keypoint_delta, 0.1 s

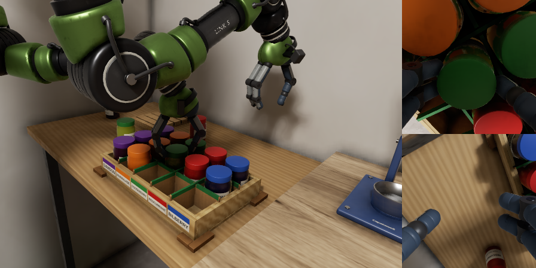R 176 165 642, 0 100 1, -90 0 -44, 56, tips 0 -37 145, 12 37 147, -12 36 146. L -42 284 591, 0 100 0, 98 0 19, 47, tips 0 31 145, 12 -33 146, -12 -33 146. Base. Camera 380, 2 38 93, 100 -5 0

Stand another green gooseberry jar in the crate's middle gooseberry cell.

R500500500496500498504500502t500500500i500500500m500500500 L499504500486499497515499502t500473491i500524493m500526492 B500500500
